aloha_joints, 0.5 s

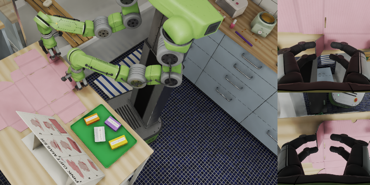R joints 21 -17 67 57 131 140 5, 453 -319 907, -1 9 -100, -20 98 9, 31, tips 18 -24 129, 18 23 130, -18 23 130, -18 -23 129. L joints -39 -17 68 55 139 126 -83, 405 -81 906, 3 -10 -99, 20 -97 11, 34, tips 18 24 131, 18 -27 129, -18 -27 129, -18 23 130. Torso joints 759. Base. Camera 675 696 2157, -38 -38 -84, -85 50 15
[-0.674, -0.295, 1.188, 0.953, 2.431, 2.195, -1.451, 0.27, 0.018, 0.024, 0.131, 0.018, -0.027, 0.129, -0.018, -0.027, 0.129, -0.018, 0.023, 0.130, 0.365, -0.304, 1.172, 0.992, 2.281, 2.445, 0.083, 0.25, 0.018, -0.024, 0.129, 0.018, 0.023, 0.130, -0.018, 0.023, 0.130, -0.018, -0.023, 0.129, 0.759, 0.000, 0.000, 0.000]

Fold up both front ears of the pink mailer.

[-0.724, -0.132, 0.968, 0.940, 2.646, 1.939, -1.259, 0.21, 0.018, 0.023, 0.131, 0.018, -0.020, 0.130, -0.018, -0.021, 0.130, -0.018, 0.024, 0.131, 0.294, -0.353, 1.077, 1.074, 2.408, 2.443, 0.190, 0.20, 0.018, -0.023, 0.130, 0.018, 0.024, 0.131, -0.018, 0.024, 0.131, -0.018, -0.024, 0.131, 0.758, 0.000, 0.000, 0.000]
